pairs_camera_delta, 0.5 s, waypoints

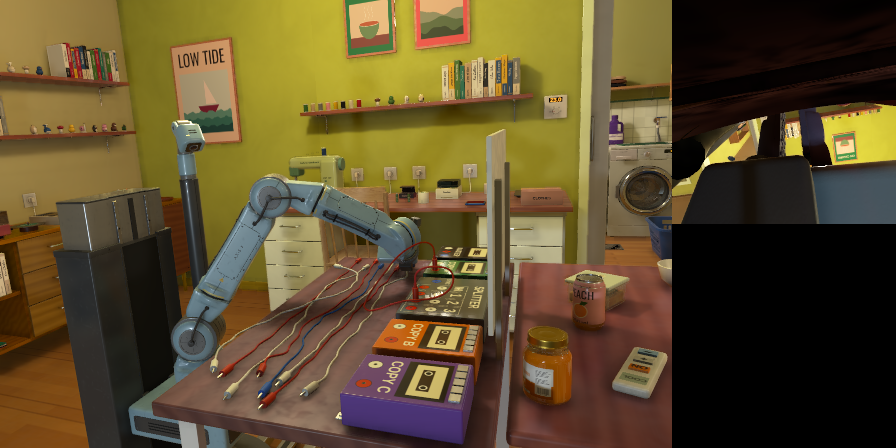R 208 109 1374, 27 40 88, -96 1 29, 11. Base. Camera 392, -7 -98 -19

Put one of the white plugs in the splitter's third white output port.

position x=-3 y=-18 z=-4 rotation rx=-1.0 ry=-0.4 rz=-0.1 grip=-11
